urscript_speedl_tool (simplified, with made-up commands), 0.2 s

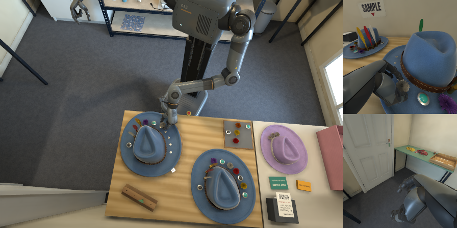R -520 831 984, 27 86 -42, -92 10 -38, 31, tips 17 14 123, 26 79 125, 6 44 75, -13 40 67. L -9 1067 383, -48 86 -14, -44 -10 89, 15, tips 18 -24 124, 25 -69 125, 6 -44 68, -13 -41 61. Base. Camera 1963, 3 92 39, 100 -4 0

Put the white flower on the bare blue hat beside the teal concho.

right: speedl(in_tool([0.000, 0.000, 0.000, 0.00, 0.00, 0.00]), a=5)
right: rq_move(171)
right: set_thumb([0.000, 0.000, 0.000])
right: set_index([0.000, 0.000, 0.000])
right: set_middle([0.000, 0.000, 0.000])
right: set_ring([0.000, 0.000, 0.000])
left: speedl(in_tool([0.039, 0.011, 0.045, 0.00, 0.00, 0.00]), a=5)
left: rq_move(254)
left: set_thumb([0.000, 0.000, 0.000])
left: set_index([0.000, 0.000, 0.000])
left: set_middle([0.000, 0.000, 0.000])
left: set_ring([0.000, 0.000, 0.000])
set_base([0.000, 0.000, 0.00])
